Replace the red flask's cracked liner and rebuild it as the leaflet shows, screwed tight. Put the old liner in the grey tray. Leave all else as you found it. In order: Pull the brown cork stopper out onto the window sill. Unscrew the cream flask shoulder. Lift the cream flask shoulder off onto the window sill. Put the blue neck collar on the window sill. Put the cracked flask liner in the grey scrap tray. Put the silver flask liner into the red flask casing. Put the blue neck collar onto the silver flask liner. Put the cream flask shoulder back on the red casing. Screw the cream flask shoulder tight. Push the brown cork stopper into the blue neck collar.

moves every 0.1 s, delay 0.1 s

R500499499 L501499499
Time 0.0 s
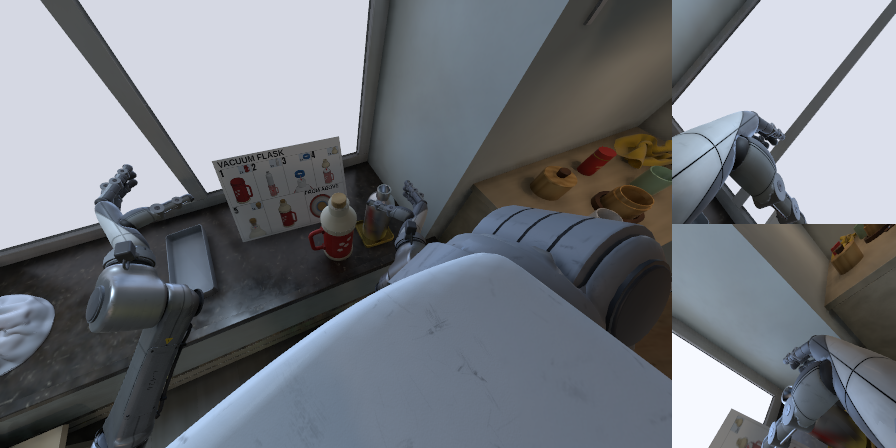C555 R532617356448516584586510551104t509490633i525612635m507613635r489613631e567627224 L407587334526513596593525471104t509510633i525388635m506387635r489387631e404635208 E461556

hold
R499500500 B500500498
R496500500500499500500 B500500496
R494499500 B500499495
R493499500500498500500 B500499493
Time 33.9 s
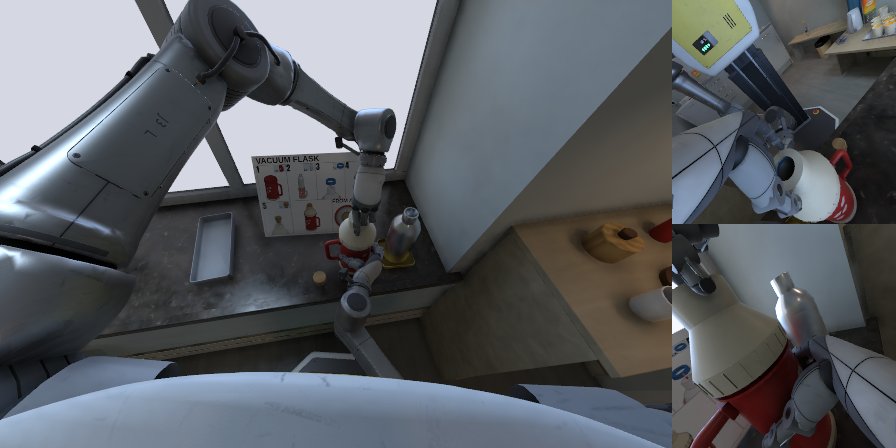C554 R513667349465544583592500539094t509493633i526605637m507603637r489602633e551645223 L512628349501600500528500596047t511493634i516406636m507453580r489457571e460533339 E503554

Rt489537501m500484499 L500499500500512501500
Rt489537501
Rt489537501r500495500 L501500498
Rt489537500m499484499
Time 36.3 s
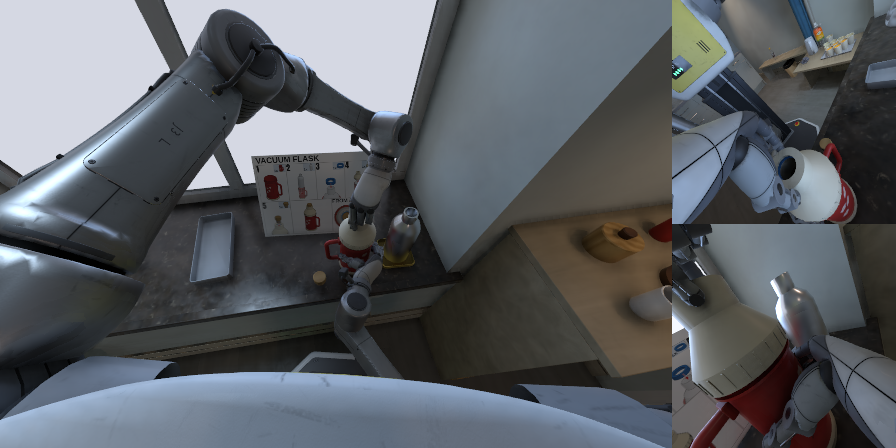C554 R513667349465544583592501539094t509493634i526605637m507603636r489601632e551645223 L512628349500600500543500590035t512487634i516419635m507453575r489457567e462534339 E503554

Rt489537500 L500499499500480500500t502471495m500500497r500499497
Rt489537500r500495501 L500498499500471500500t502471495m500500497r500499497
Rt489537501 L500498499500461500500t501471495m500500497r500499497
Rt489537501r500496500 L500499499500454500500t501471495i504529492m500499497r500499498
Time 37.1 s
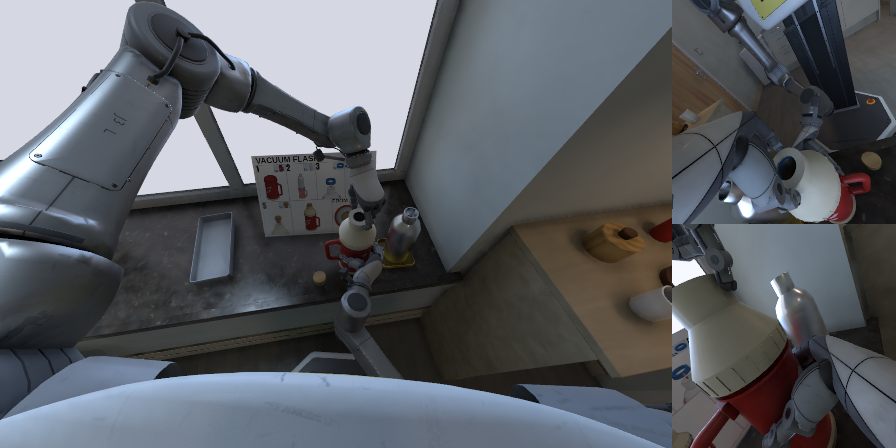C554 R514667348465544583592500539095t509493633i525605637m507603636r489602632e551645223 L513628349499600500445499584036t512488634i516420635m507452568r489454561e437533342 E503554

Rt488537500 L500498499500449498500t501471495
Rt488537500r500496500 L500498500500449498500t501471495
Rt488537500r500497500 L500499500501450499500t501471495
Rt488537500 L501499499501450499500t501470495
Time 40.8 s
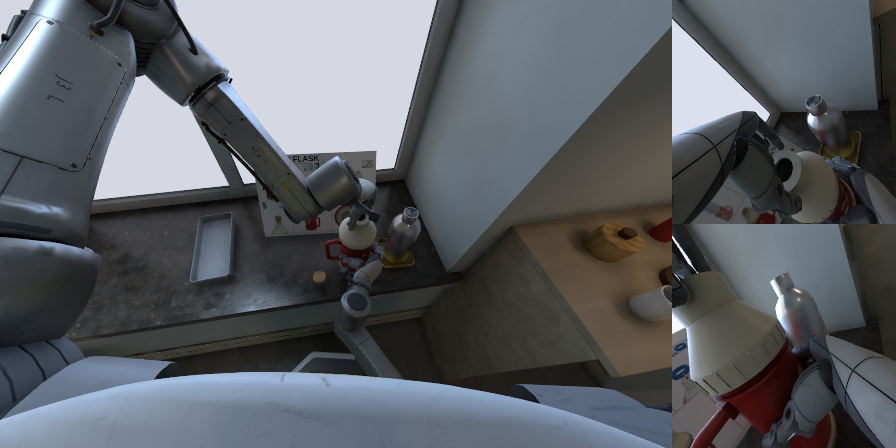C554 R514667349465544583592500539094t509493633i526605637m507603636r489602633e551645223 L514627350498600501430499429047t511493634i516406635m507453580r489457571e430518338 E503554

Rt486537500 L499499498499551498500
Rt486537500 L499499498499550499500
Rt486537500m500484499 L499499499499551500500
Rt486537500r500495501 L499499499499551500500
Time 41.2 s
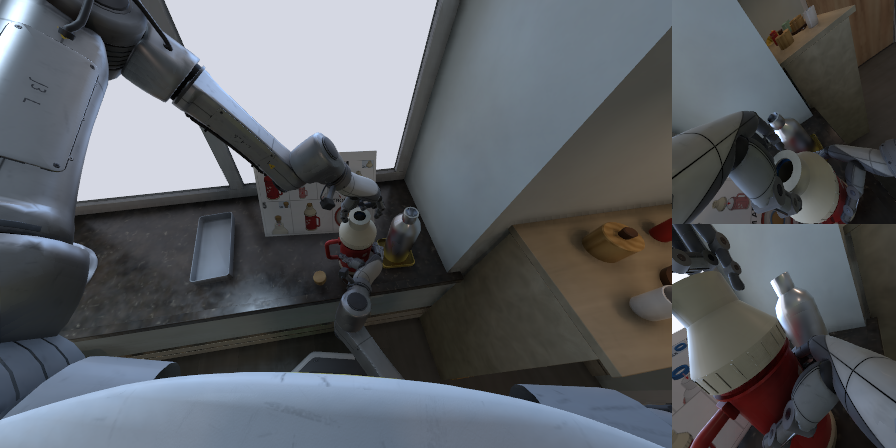C554 R514667349465544583592500539094t509494633i525605637m507603636r489602632e551645223 L513627350499600501400499498047t512493634i516406635m507453580r489456571e425519338 E503554

Rt486537500 L499499499498550500500
Rt486537500 L499499499498550500500
Rt486537500r501496500 L500500499499550500500
Rt486537500 L500500499499551500500
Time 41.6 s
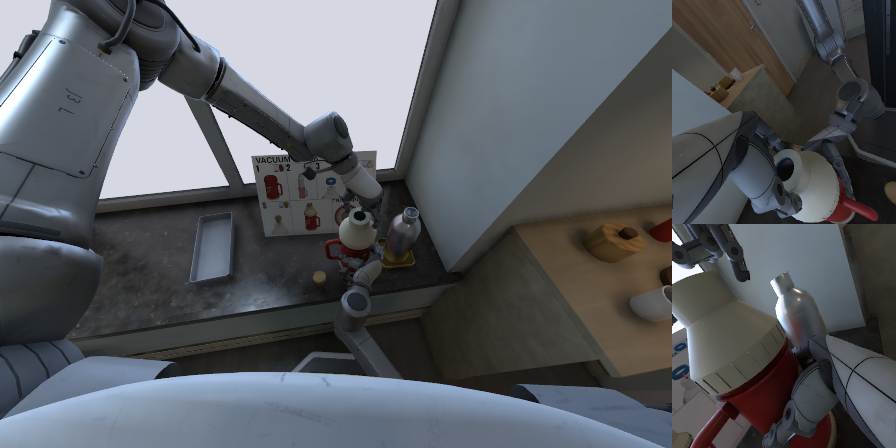C554 R514667349465544583592500539094t509493633i525605637m507603636r489602633e551645223 L513627349500600501427500568047t512493634i516406635m507453580r489456571e435525340 E503554

Rt486537500 L500499499499551501500
Rt486537500 L500499499500550501500
Rt486537500r500495501 L500499499500550501500
Rt486537500 L499499499500550501500
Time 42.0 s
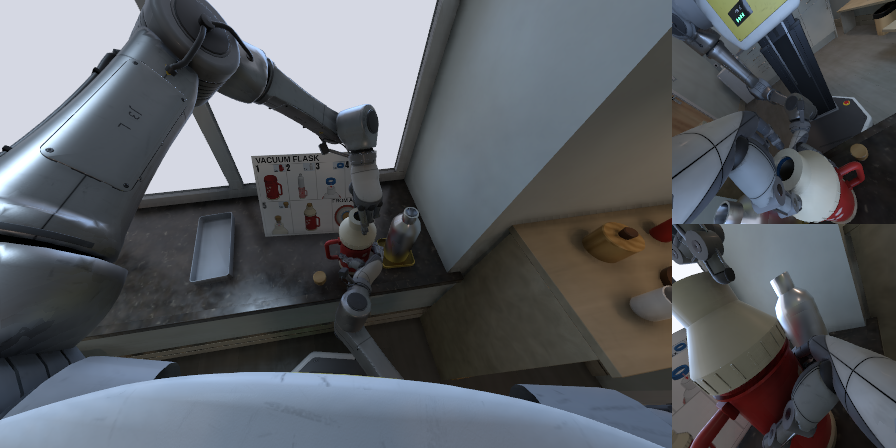C554 R513667348465544583592501539094t509493633i526605637m507603636r490602632e551645223 L512627349501600500486500599047t512493634i516406635m507453580r489456571e448529341 E503554

Rt486537500 L500499499500542502500
Rt486537500r500496500 L500499499500531502500e523510496
Rt486537500 L500499499500518501500
Rt486537500
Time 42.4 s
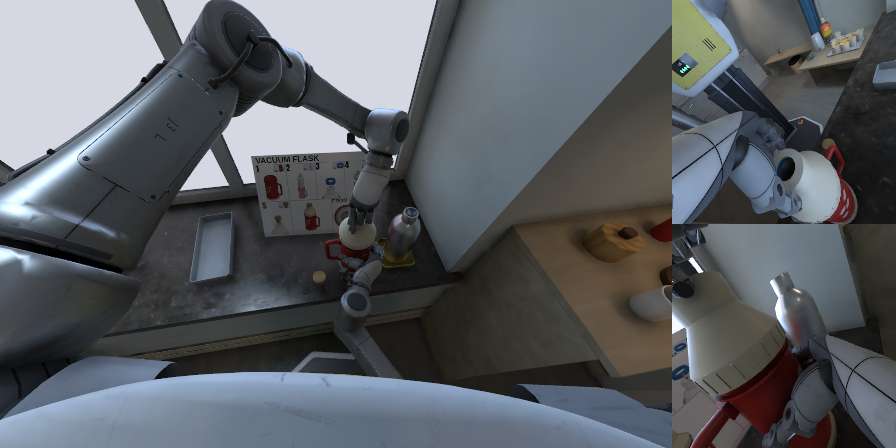C554 R513667349465544583592501539094t509493633i526605637m507603636r490602632e551645223 L511627349500600499542500591047t512493634i516406635m507453580r489456571e462533339 E503554

Rt486537500r500495501
Rt486537500
Rt486537500 Lt500501500i500501500
Rt486537500r500496500 Lt501497500i500504500
Rt486537500 Li500505500
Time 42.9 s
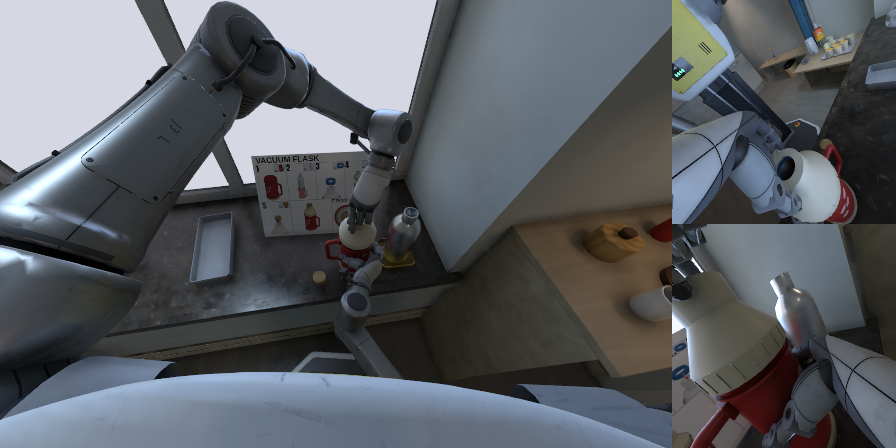C554 R513667349465544583592501539094t509493633i526605637m507603636r490602633e551645223 L512627349500600499543501590047t511493634i516406635m507453580r489456571e463533339 E503554

Rt486537500 Li500505500
Rt486537500 Lt501497500i500505500
Rt486537500r500495501 Li500505500
Rt486537500 Li500505500
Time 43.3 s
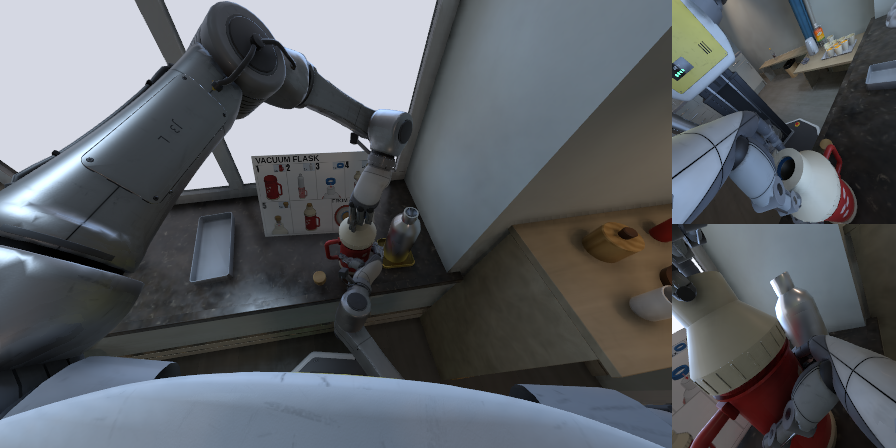C554 R513667349465544583592501539094t509493633i526605637m507603636r489602632e551645223 L512627349500600499543501590041t512490634i516412635m507453580r489456571e463533339 E503554

Rt486538500 Lt500502500i500505500
Rt486538500r500496500 Li500505500
Rt486538500 Lt500499500i500503500
Rt486537500 Lt500486499i501513498m500500498r500500498
Rt486537500r501495501 Lt502475497i503523495m500500496r500500497
Rt486537500 Lt502471496i504528493r500500497
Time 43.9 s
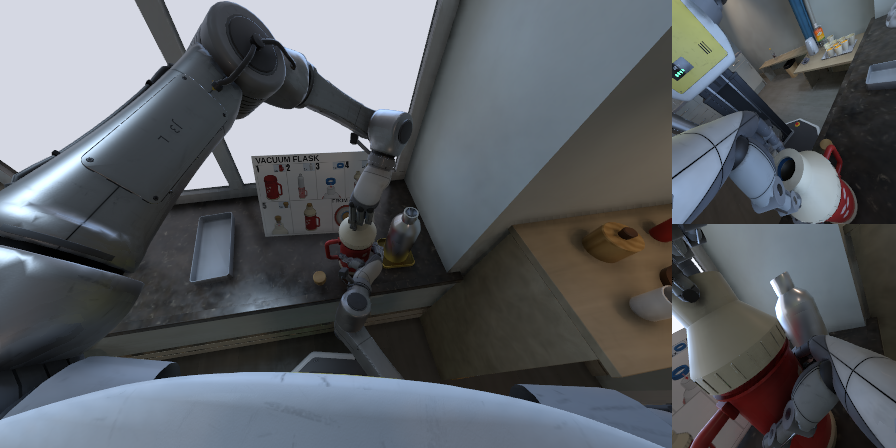C554 R513667349465544583592501539094t509494633i526605637m507603636r489602632e551645223 L512627349500600499543501590037t512489634i516418636m507453580r489456571e463533339 E503554

Rt486538500 L500499499501496500500t501473496i503527493m500500497r500500497
Rt486538500r500496500 L500499499501489500500t502471495i503530492m500500497r500500497
Rt486538500 L499499499500480500500t502471495m500500497r500500497
Rt486538500 L499499499500471500500t502471495m500500497r500500497
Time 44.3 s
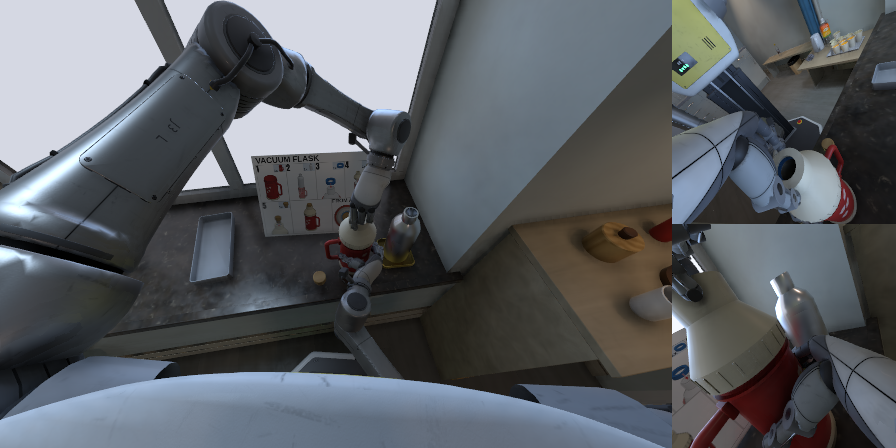C554 R513667349465544583592501539094t509494633i526605637m507603636r490602633e551645223 L512627349500600500536500593035t512487634i517419635m507453575r489456567e461533339 E503554

Rt486538500 L500499499500461499500t502470495m500500497r500499497
Rt486538500r500495501 L500499499500454499500t502470495m500500497r500499497
Rt486538500 L500499499500451499500t502470495i503529492m500500497
Rt486538500 L501499499500450499500t502470495m500499497r500499498
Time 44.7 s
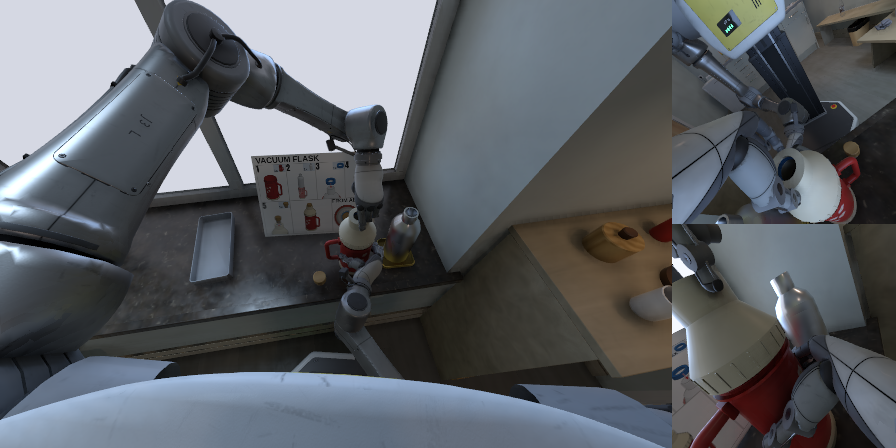C554 R513667349465544583592501539094t509494633i526605637m507603636r490602632e551645223 L513627349499600500481500598035t512488634i517420635m507453571r489456563e448533341 E503554

Rt486538500r500496500 L501499499500450499500t502470495
Rt486538500 L500499499500449499500t502470495r500499499
Rt486538500 L500499500500449499500t502470494m500499499r500499499
Rt486538500 L500499500500450499500t502470494
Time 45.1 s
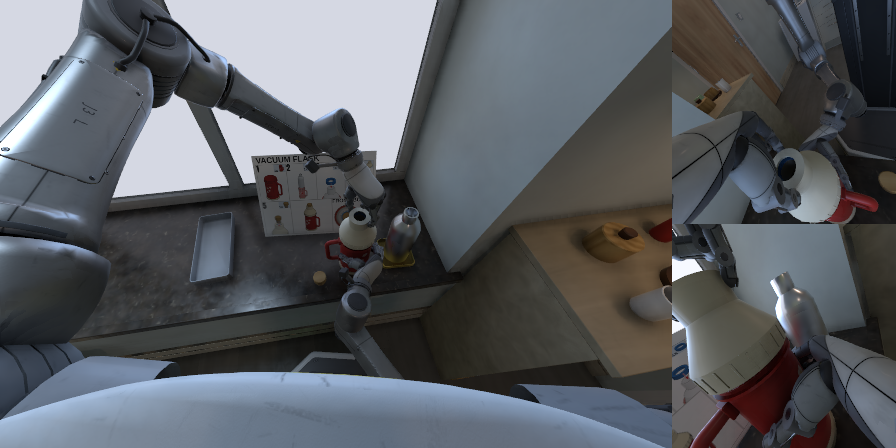C554 R514667348465544583592500539094t509494633i526605637m507603636r490602632e551645223 L513627349499600500413499550036t512488634i516420635m507452568r489454561e427526340 E503554

Rt486538500r500495501 L500499500501450499500t502470494
Rt486538500 L501499500501450499500t502470495
Rt486538500 L501499499501450499500t502470495
Rt486538500r500496500 L500499499501450500500t502469495
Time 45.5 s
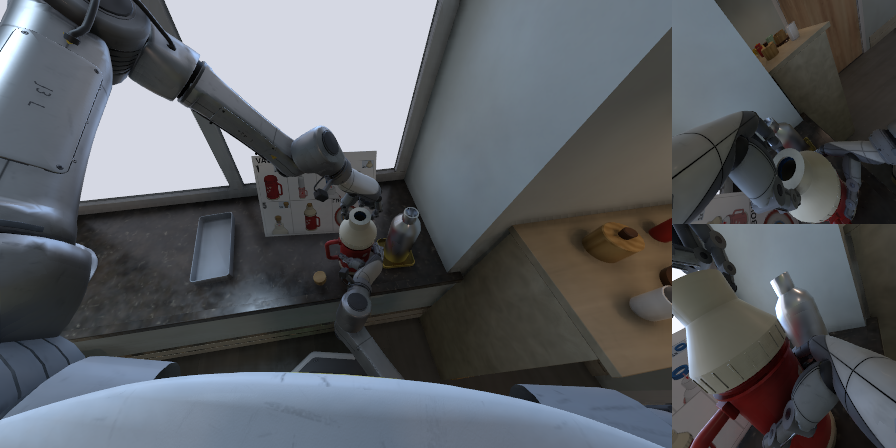C554 R514667349465544583592501539094t509494633i526605637m507603636r490602633e551645223 L514627350500600499401500486036t512488634i516420635m507451568r489454560e425519338 E503554

Rt486538500 L499499499501450500500t502469495
Rt486538500 L499499500501450500500t502469495e526499502
Rt486538500m499483499 L499500500501450501500t502469495
Rt486537500r501495501 L498500499501450502500t502469494e532511504
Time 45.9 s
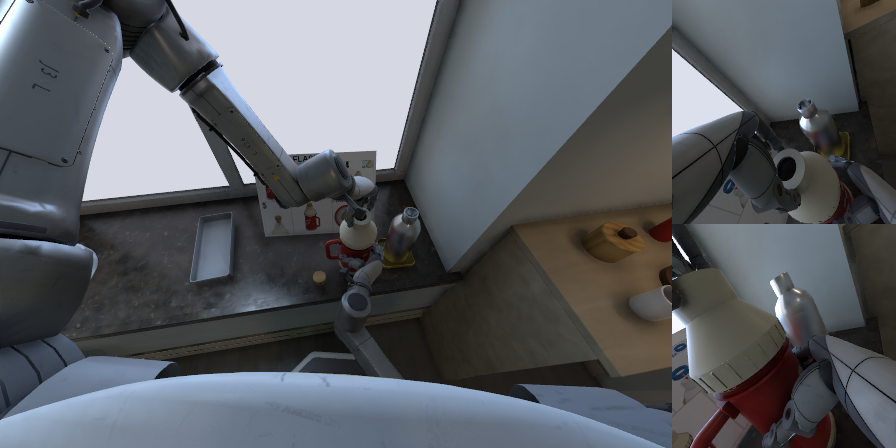C554 R514668349465544583592501539094t509494634i525605637m507603636r489602632e551645223 L513627351501600499446500416036t512488634i516420635m507451568r489454560e438514338 E503554

Rt486537500 L499499498501450502500t502469494i504528492
Rt486537500 L499499498501450501500t502469494e541508499
Rt486538500r500496500 L500499498501450501500t502469495
Rt486537500 L500499497500450502500t502469495e539508496
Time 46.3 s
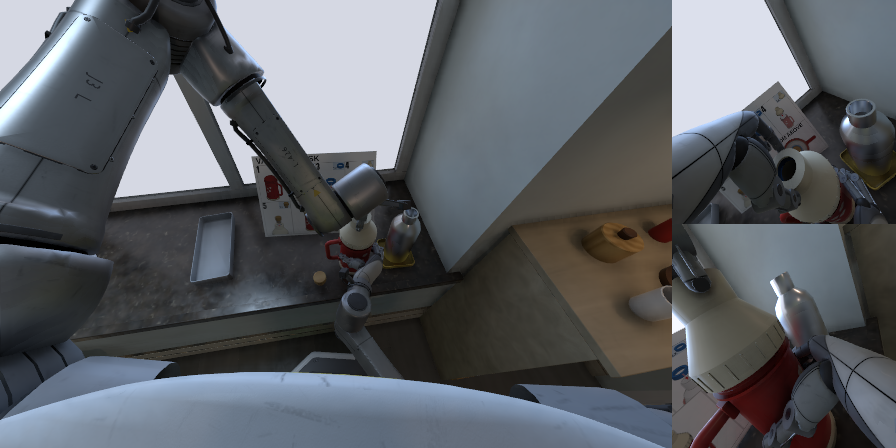C554 R514667349465544583592501539094t509494634i525605637m507603636r490602633e551645223 L512627351501600500509499400036t512488634i517420635m507451568r489454560e448517338 E503554

Rt486537500 L500500497500457502500t502470495
Rt486538500 L500500497500468501500t502470495
Rt486538500r500495501 L500500497500481501500t502470495
Rt486538500 Lt502470495
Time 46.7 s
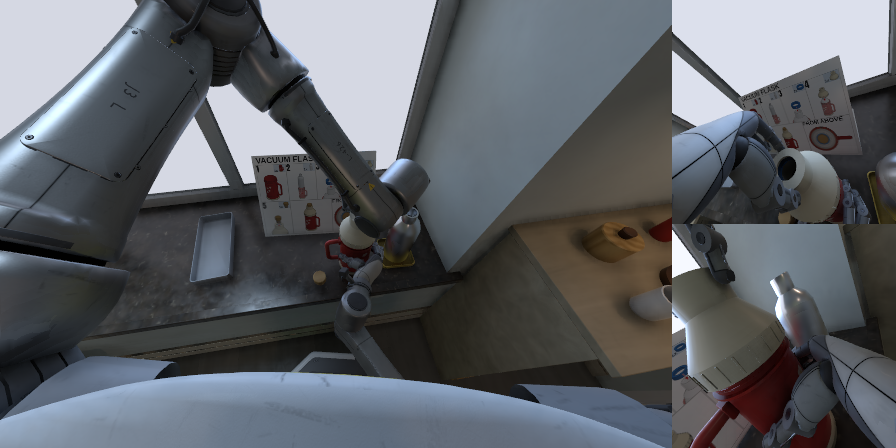C554 R513667349465544583592501539094t509494633i525605637m507603636r490602632e551645224 L511626351501600500566500425036t512488634i517420635m507451568r489454560e460520337 E503554

Rt486538500 Lt502470495
Rt486538500r501496500 L501499499t502470495
Rt486538500 L500493500t502470495
Rt486538500 L500484499t502470495
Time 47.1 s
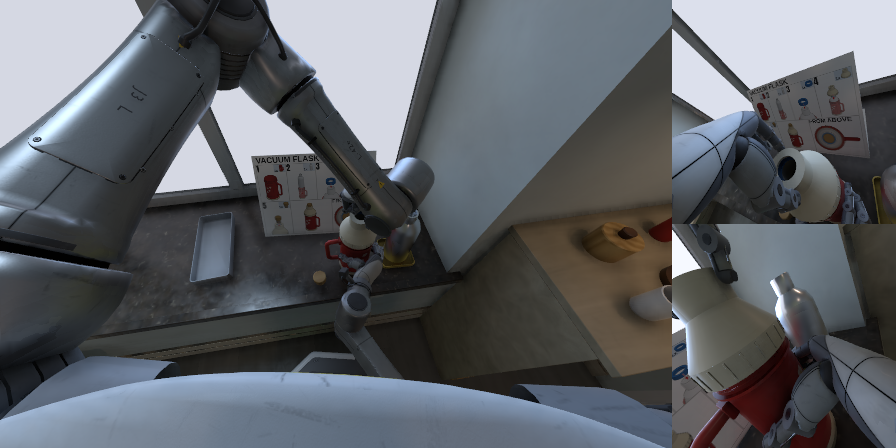C554 R514667349465544583592501539094t509494633i525605637m507603636r489602633e551645223 L512626351500600500571500429036t512488634i517420635m507451568r489454560e461521337 E503554

Rt486538500 L500476499t502470495e496482496
Rt486538500r500495501 L500472499t502470495e496479495
Rt486538500 L500470499t502470495e494479495
Rt486538500 L499470499t502470495e493481495
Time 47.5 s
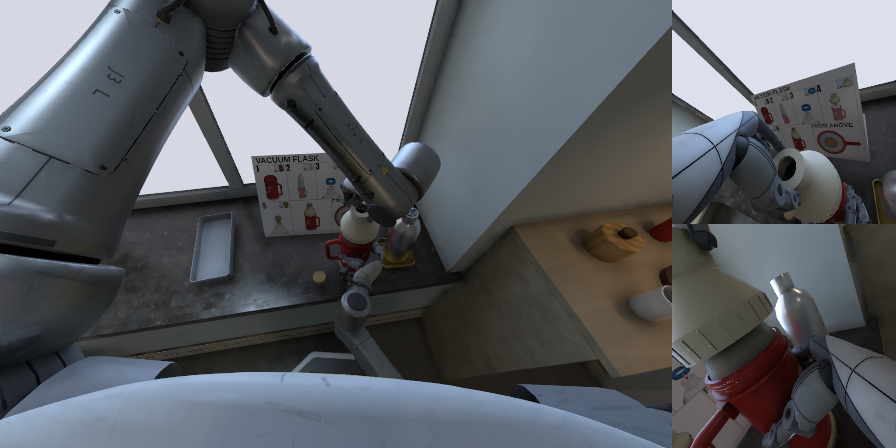C554 R513667349465544583592501539094t509494633i526605637m507603636r490602632e551645223 L512617351500600500570500429036t512488634i517420635m507451568r489454560e460514335 E503554

Rt486538500r500496500 L499474499t503470495e494484495
Rt486538500 L500479499t503470495
Rt486538500 L500486499t503470495
Rt486538500 L500492500500499500500t503470495
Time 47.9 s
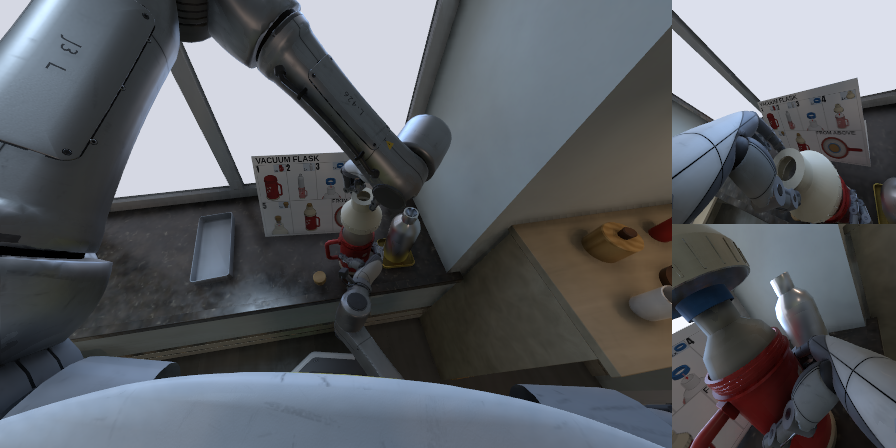C554 R514667349465544583592500539094t509494633i526605637m507603636r490602632e551645224 L512606351500600500571500429036t512488634i517420635m507451568r489454560e457506333 E503554

Rt486538500r500495501 Lt503470495
Rt486538500 L499499499t503470495
Rt486538500 Lt503470495
Rt486538500r501496500 Lt503470495
